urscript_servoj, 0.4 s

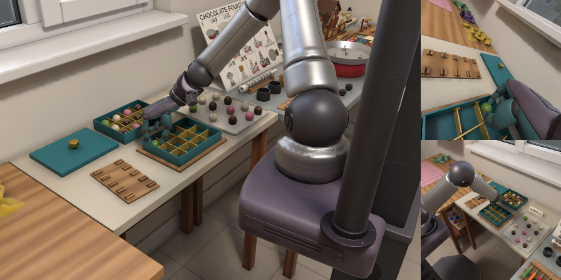R joints 54 52 34 104 46 21 -111, 533 -100 794, 5 10 -99, 81 58 10, 9, tips 15 30 125, 15 63 125, 6 44 66, -10 42 59, -22 40 53. Torso joints 631. Camera -114 718 1430, 42 -74 -52, -86 -50 2
servoj([0.9405, 0.9034, 0.5876, 1.8199, 0.7953, 0.3723, -1.9363])
rq_move(231)
set_thumb([0.015, 0.030, 0.125])
set_index([0.015, 0.063, 0.125])
set_middle([0.006, 0.044, 0.066])
set_ring([-0.010, 0.042, 0.059])
set_little([-0.022, 0.040, 0.053])
set_torso([0.631])

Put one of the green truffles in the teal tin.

servoj([0.9403, 0.9044, 0.5885, 1.8209, 0.7959, 0.3699, -1.9378])
rq_move(227)
set_thumb([0.015, 0.027, 0.125])
set_index([0.015, 0.065, 0.126])
set_ring([-0.010, 0.041, 0.059])
set_little([-0.021, 0.040, 0.053])
